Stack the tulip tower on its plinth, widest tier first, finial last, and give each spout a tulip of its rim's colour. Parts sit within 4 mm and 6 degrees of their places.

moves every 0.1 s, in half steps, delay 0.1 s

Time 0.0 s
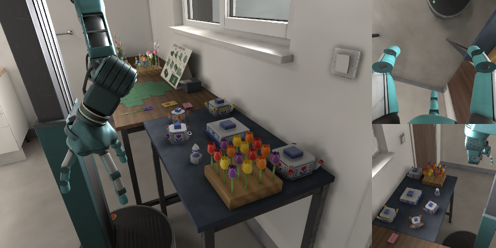C528 R447592357500600500597500523148t500416653i573542653m427542653e439548421

hold
B500500499
B500500496
B500500491
B500500487
B500500485
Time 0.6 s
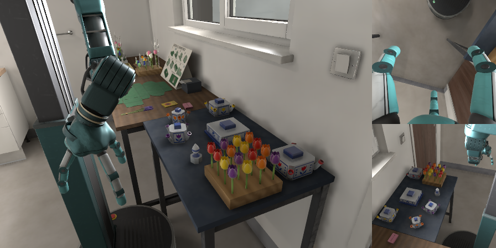C528 R445592357500600500598500521148t500416653i573542653m427542653e438548420

B500500485
B500500486
B500500488
B500500491
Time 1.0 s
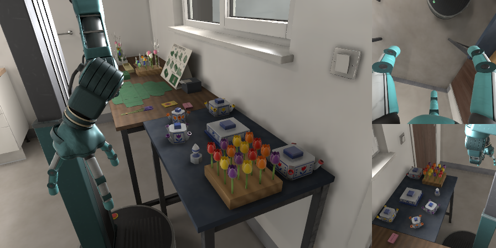C528 R440592355500600500599500517148t500416653i573542653m427542653e436548419

B500500495
hold
hold
hold
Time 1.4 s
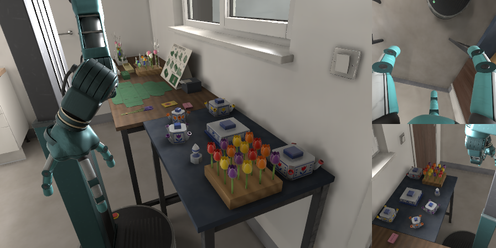C528 R438592354500600500599500516148t500416653i573542653m427542653e435548418

hold
hold
hold
hold
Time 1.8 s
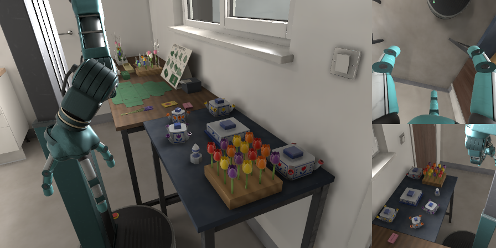C528 R438592354500600500599500516148t500416653i573542653m427542653e435548418

hold
hold
hold
hold
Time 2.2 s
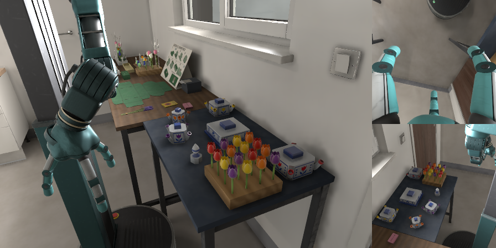C528 R438592354500600500599500516148t500416653i573542653m427542653e435548418

hold
hold
hold
hold
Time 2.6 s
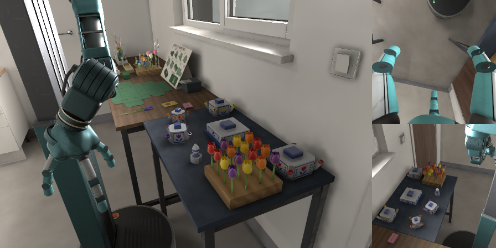C528 R438592354500600500599500516148t500416653i573542653m427542653e435548418

hold
hold
hold
B497500500
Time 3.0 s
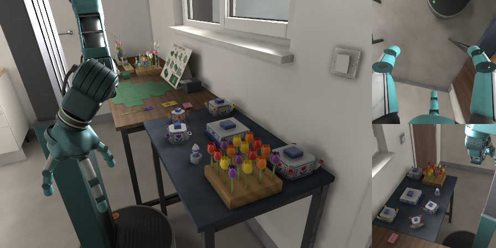C528 R438592354500600500599500516148t500416653i573542653m427542653e435548418

B486500500
B470500500
B456500500
B450500500
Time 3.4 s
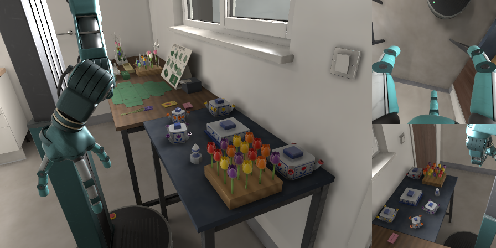C528 R434592353499600500599501516148t500416653i573542653m427542653e429548417

B451500500
B459500500
B472500500
B488500499
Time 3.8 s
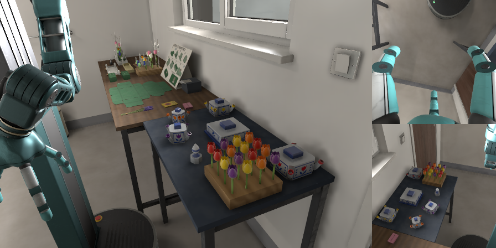C528 R408592349501600500599499516148t500416653i573542653m427542653e406548414

B499500490
B502500472
R500500500 B501500454
B500500445
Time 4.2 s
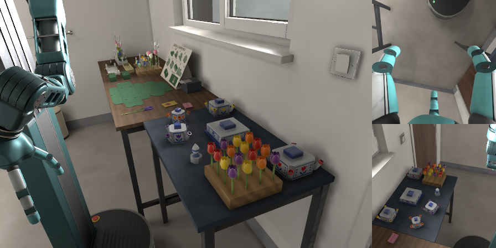C528 R404592348499600500599501511148t500416653i573542653m427542653e402548411

B500500447
B499500457
B500500474
B502500492
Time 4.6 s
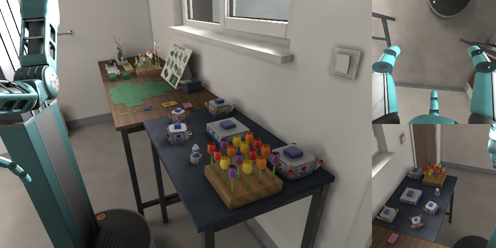C528 R384592343500600500600500496148t500416653i573542653m427542653e394548407

R508498503 B509500501
R504500501 B520500502
B532500501
B542500501
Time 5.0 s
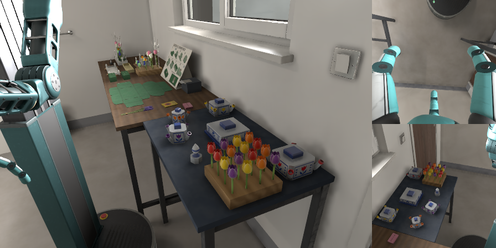C528 R387591344500600500600500495148t500416653i573542653m427542653e399548407

B550500500
B557500499
B562500499
B564500499
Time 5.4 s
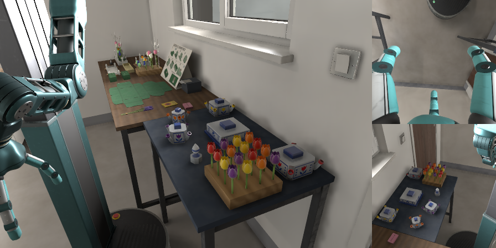C528 R409592342500600500600500495148t500416653i573542653m427542653e420548406

B565500499
B565500499
B562500500
B557500500
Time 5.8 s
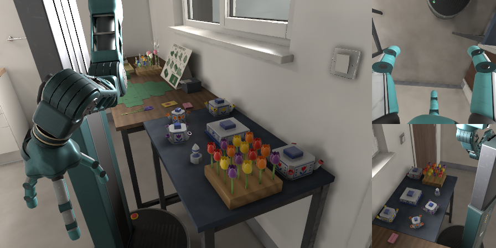C528 R438592341500600500600500495148t500416653i573542653m427542653e448548404

B550500500
B542500499
B532500500
B521500500
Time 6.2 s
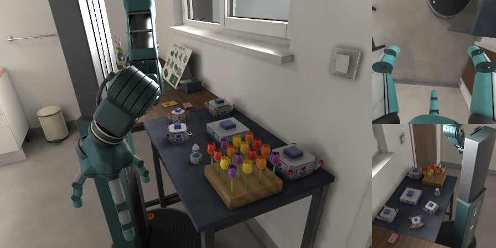C528 R463592340500600500600500495148t500416653i573542653m427542653e474548403

B510500500
hold
hold
hold
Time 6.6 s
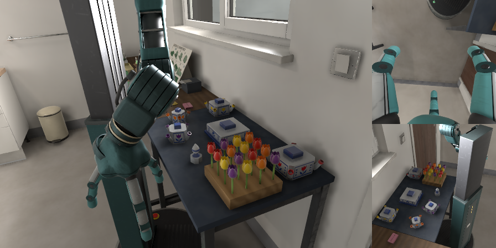C528 R466592340500600500600500495148t500416653i573542653m427542653e476548403

hold
hold
hold
hold
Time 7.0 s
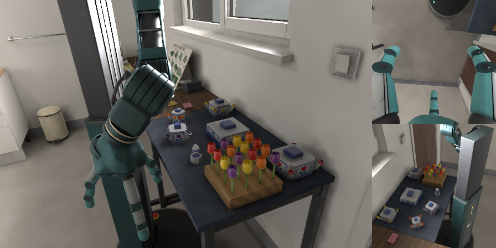C528 R466592340500600500600500495148t500416653i573542653m427542653e476548403

hold
R509502508500496500500
R524504516500488500500t500503500i498499500m502499500
R547506532502478500500t500508500i493496500m507496500
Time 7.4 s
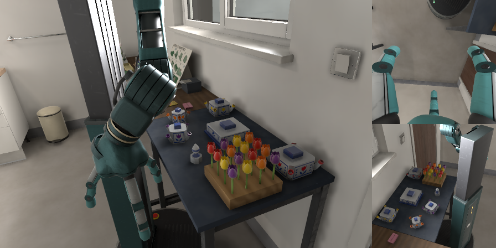C528 R467592340500600500600500496148t500416653i573542653m427542653e477548404

R566508543504470501500t500512500i490494500m510494500
R576512553504466503500t500511500i490494500m510494500
R580512558502464502500t500508500i491495500m509495500
R580510558502462500500t500505500i491495500m509495500
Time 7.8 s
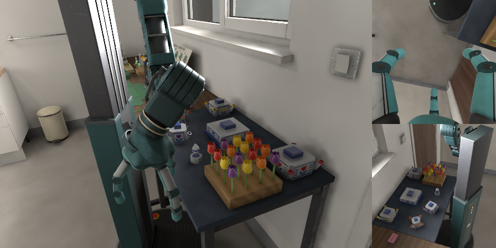C528 R482594350498600502598501520126t500429653i562536653m438536653e484556416

R578508558502462500500t500504500i491495500m509495500
R578510558502462502500t500505500i491495500m509495500
R579510560502462502500t500507500i491495500m509495500
R579508560502464502500t500508500i490494500m510494500
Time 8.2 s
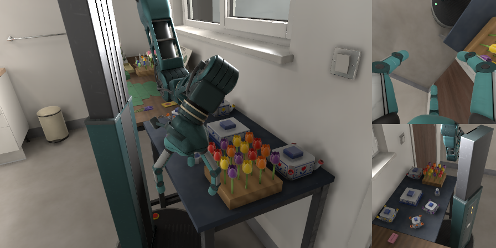C528 R497596362496600502589502545109t500434653i553530653m447530653e488560424

R577506560502464502500t500509500i490494500m510494500
R575506559502462502500t500508500i490494500m510494500
R575506559502462502500t500508500i496498500m504498500
R575508559502462502500t500508500i495497500m505497500
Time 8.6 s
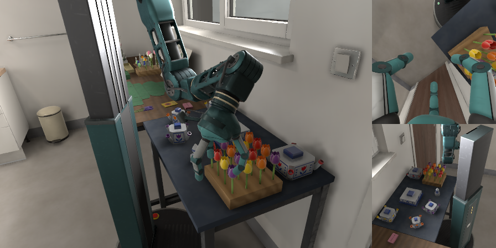C528 R516598376493600501570504571082t500445653i540523653m460523653e493564436

R575506561502462502500t500509500
R573506561502462502500t500502499i495497499m505497499
R571506561500462502500t500511498i484491496m516491496
R571506561500464500500t500504500i500500499m500500499
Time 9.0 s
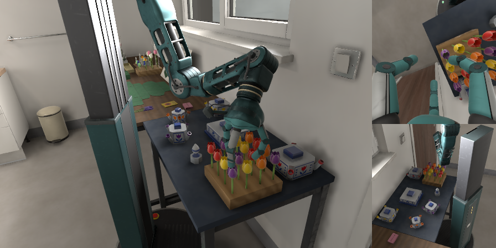C528 R531599388490600500550505586071t500453653i537521653m463521653e495564441

R571506561502464500500t500509499i493496498m507496498
R571506559502462500500t500499501i508505502m492505502
R569506560502462502500
R569506560502462500500
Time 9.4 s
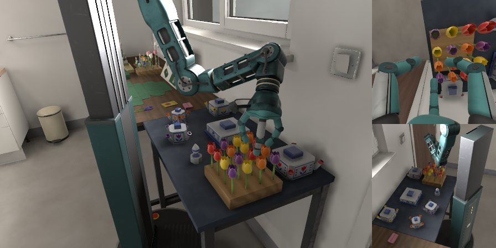C528 R548600403489599496520506598060t500460652i532519652m468519652e501564448

R569508558502462500500
R568508556502462500500
R564508555502462500500
R562512553502462498500
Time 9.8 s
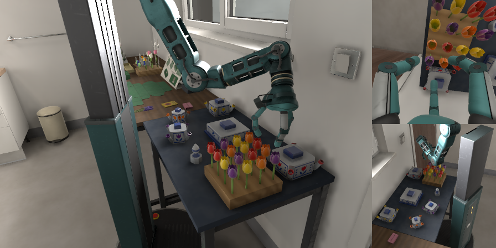C528 R563602416489599494491505599068t500458653i537521653m463521653e506562452

R559516550504464499500
R553520547504464499500
R548526542505462497500
R541534535505462495500
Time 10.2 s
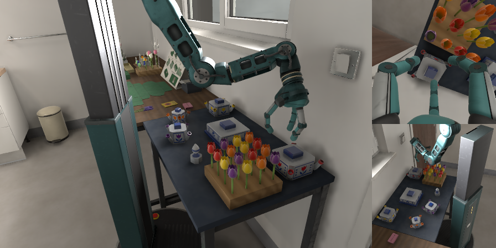C528 R576606426491599494463502593068t500458653i537521653m463521653e510560455

R535538530505462495500
R530544529507462495500
R526548527507464495500
R523548522507466493500
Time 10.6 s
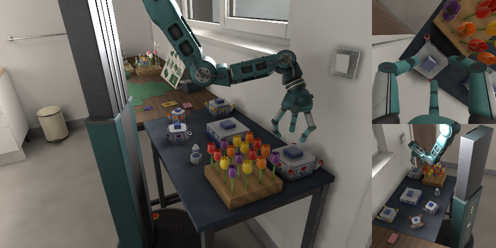C528 R583614433495600496441500580069t500458653i537521653m463521653e510560456

R519544519507470493500
R512534512505478495500
R507520507503486496500
R501510504
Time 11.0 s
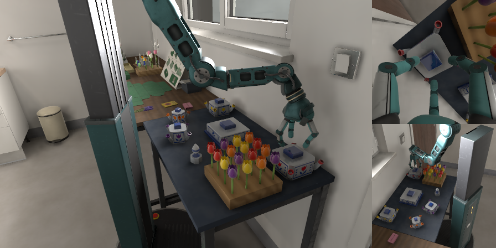C528 R587624437499600500423500564069t500458653i537521653m463521653e509561456

R500502502500498498500
hold
hold
R506502499
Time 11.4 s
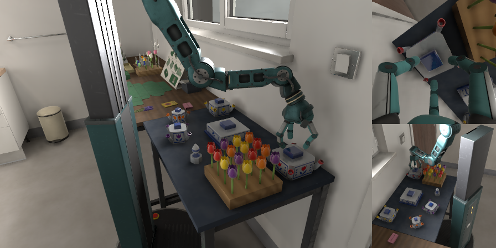C528 R588624437500600500422500563069t500458653i537521653m463521653e508561456

R511506498
R509514497500498500500
R504522499t500503500i497498500m503498500
R502530500500500500500t500505500i495497500m505497500
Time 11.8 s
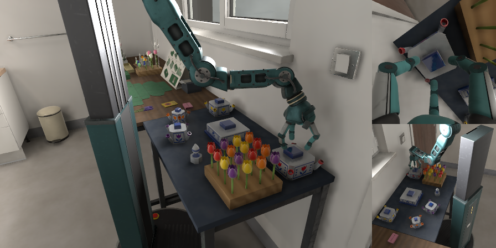C528 R589626437500600500422500562069t500458653i537521653m463521653e510560456

R502534500t500505500
R500532500t500505500i495497500m505497500
R500524502t500505500i495497500m505497500
R498514500t500505500i495497500m501500500
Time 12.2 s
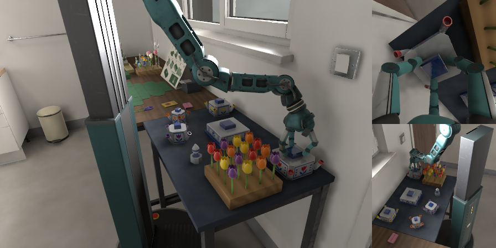C528 R589633437500600500422500562058t500463653i532518653m468519653e512559455

R500504500t500501500i495497500
Ri495497500
Ri495497500
Rt500505498i496497498m506497498
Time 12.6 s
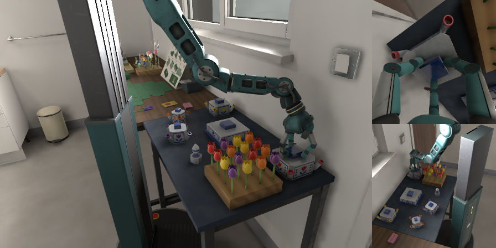C528 R589634437500600500422500562053t500465653i527515653m468519653e512559455

R500502500t500512496i488493495m514492495
Rt500518494i481489491m521487492
Rt500518494i480489490m522487491
R502498500i481489491m521487492
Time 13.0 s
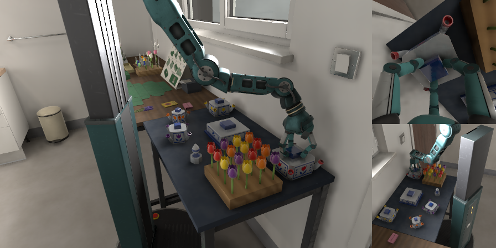C528 R589635437500600500422500562049t500467652i525514652m469518652e512559455

R502486500
R499472504
R493452517
R480436537500500502500
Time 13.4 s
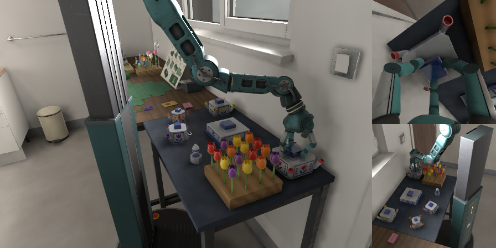C528 R589631438500600500422500562048t500467652i524514652m470518652e510560456

R466434559
R457444576498500502500
R454452583497498504500
R453454585
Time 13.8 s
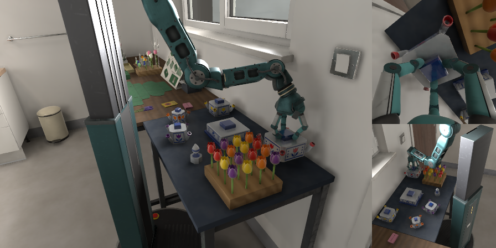C528 R583620449499600499422500562048t500467652i524514652m470518652e503564461

R449460585500500502500
R447464584
R441470583500500502500m521487491
R436476582m521486491
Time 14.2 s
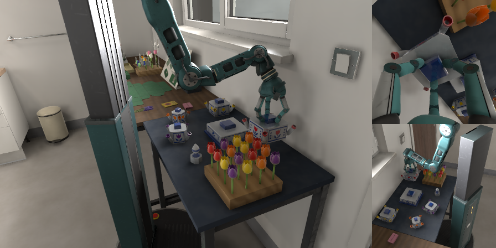C528 R570611470498600498421500562048t500467652i524514652m470518652e493567467

R430484578m520486491
R429488575502500500500m520486491
R425496575502500498500m520486491
R427502573502500498500m520486491
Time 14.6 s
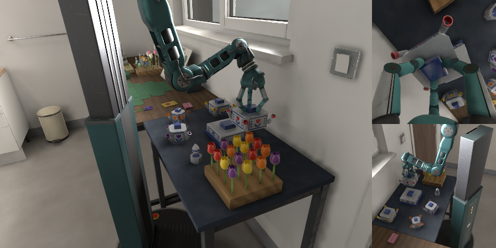C528 R555608487498600498421500562048t500467652i524514652m470518652e485569469

R430510567502500498500m520486491
R439516559504500499500m520486491
R457518541m520486491
R474516522500500500500m520486491
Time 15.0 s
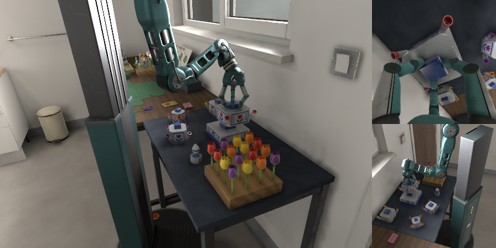C528 R541612501500600500421500562048t500467652i524514652m470518652e479569469

R488508508m520486491
Rm520486491
Rm520486491
Rm520485491
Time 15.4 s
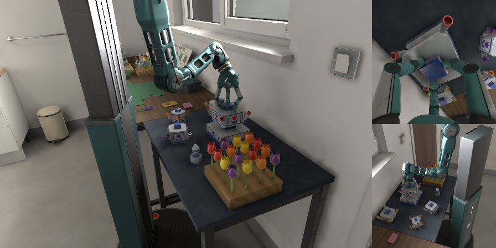C528 R538614503500600499421501562048t500467652i524514652m470518652e478569469

R500496500m520485491
R500504500m520485491
R500512502502500500500m520485491
R500516500m520485491
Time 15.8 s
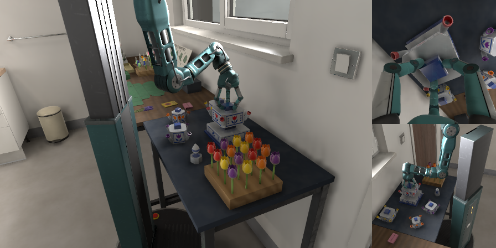C528 R538614503500600499421500562048t500467652i524514652m470518652e478569469

R500516500m520485491
R500516500m520485491
R500516500m520485491
R500514500m520485491
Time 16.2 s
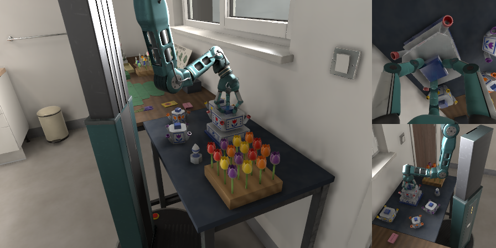C528 R539619504500600500421500562048t500467652i524514652m470518652e478569468

R498508500m520485491
R498502500m520485491
Rm520485491
Rm519485491
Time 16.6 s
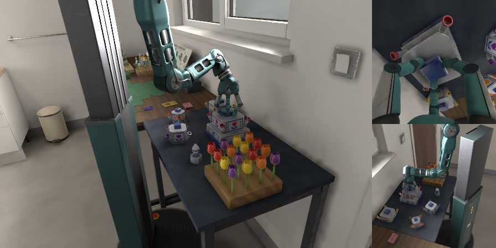C528 R538622504500600500421500562048t500467652i524514652m470518652e478570468

Rm519484491
R500502500t500513496i486492494m515488494
Rt500504499i495497499m505496499
Rt500499500i501500500m499500500
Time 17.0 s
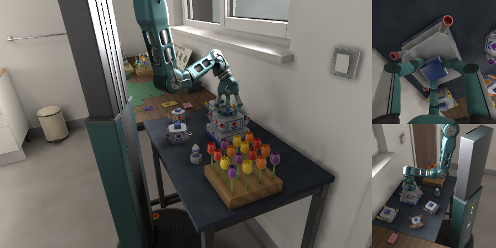C528 R538622504500600500421500562048t500467652i524514652m470518652e478570468

Rt500499500i501501500m499501500
Rt500498500i502501500m499501500
Rt500498500i502501500m498501500
Rt500498500i502501500
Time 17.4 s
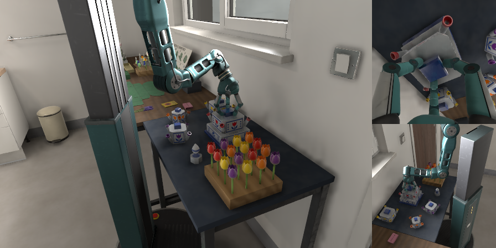C528 R538622504500600500421500562052t500464652i526515652m468519652e478570468

Rt500498500i502501500m498501500
R500498500t500499500i502501500m498501500
R500486498i502501500m498501500
R500472500i504502500m499500500
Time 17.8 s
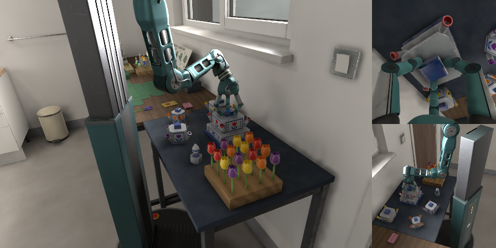C528 R538621504500600500421500562056t500463652i528516652m466519652e478570468

R499460508498496500500i504502500m501499500
R498454522498490500500
R497466544498480500500
R495486564496470497500i501501500
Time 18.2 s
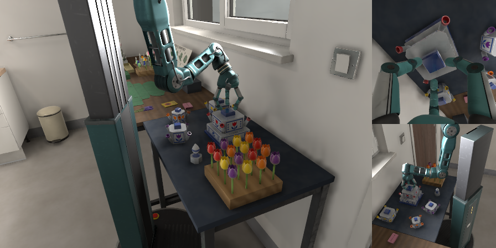C528 R538614506500600500419500559059t500463652i531518652m466519652e479569470

R495502578496466497500
R496510584498464498500
R496514586498462498500
R496518586498462498500
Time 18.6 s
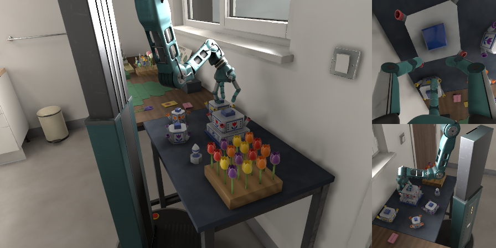C528 R537613524503600497406504534059t500463652i532519652m467519652e483567479

R495518588500464500500
R495520588500464500500
R498520587500462500500
R498520585502462502500
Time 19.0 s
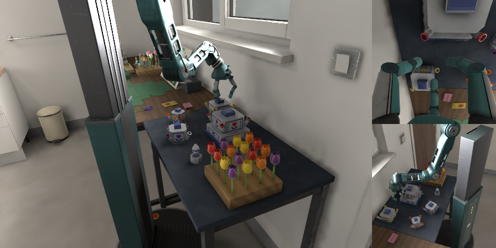C528 R537617541504600496401504510059t500463652i532519652m467519652e485565487

R498520583504464503500
R499522581504464503500
R500522575503466505500
R501520565503470505500
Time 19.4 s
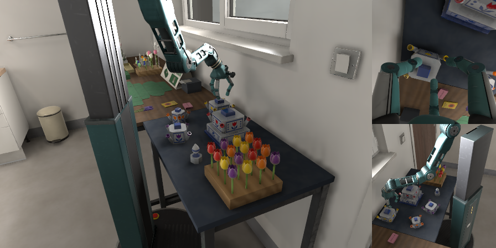C528 R536622562502600498402502478059t500463652i532519652m467519652e490557501

R501516545503478505500
R500510526504486503500
R500506510
hold
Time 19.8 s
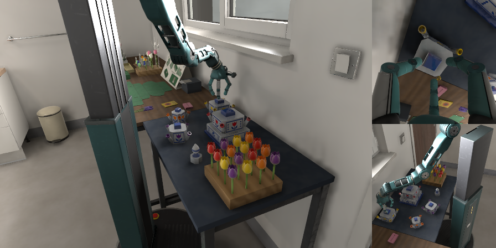C528 R536625571500600499407500464059t500463652i532519652m467519652e492554506

hold
R500498498500500500500
hold
hold
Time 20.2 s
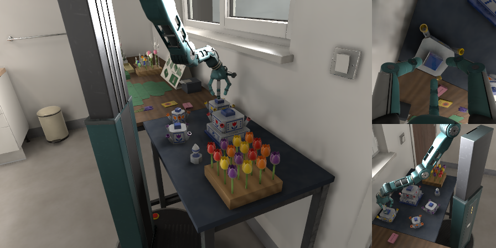C528 R536625571500600500407500464059t500463652i532519652m467519652e492554506

R502512502
R503524505t500502500i498499500m502499500
R501530504t500504500i496498500m504498500
R502532502t500504500
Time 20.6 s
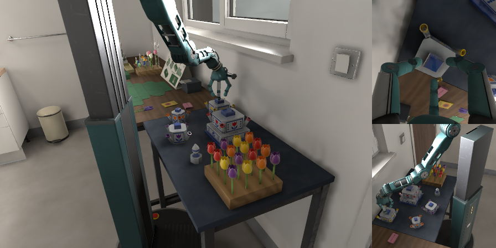C528 R536629571500600500407500464057t500464652i532518652m468519652e493552508

R500530500t500504500i497498500m503498500
R500522500t500504500i497498500m503498500
Rt500504500i497498500m503498500
R500502500t500504500i497498500m503498500
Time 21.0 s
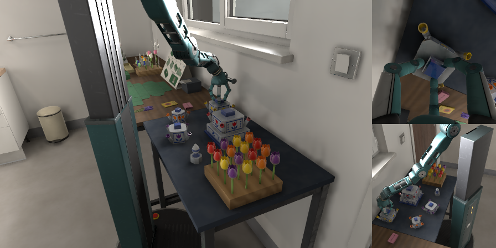C528 R537634571500600500407500464049t500468652i528516652m471517652e494550511

Rt500504500i501501500m503498500
Rt500504500m499500500
R500502500t500504500
Rt500499500m500500501
